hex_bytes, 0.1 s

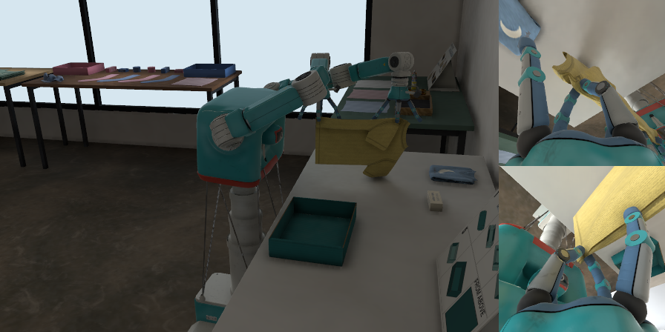R 250 526 1886, -2 100 -10, -24 -10 -97, 1, tips 0 -3 123, 76 0 122, 0 12 123, -76 0 122. L 533 526 1820, -3 100 -9, -23 -9 -97, 1, tips 0 5 124, 81 0 120, 0 -10 123, -84 0 118. Base. Camera 781, -1 35 94, 100 4 0

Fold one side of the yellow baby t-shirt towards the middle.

81983B79F7CE8067B8FFF8008008008008008008008008008008008008177E27917CD8147A7FFF800800800800800800800800800800800800800800800
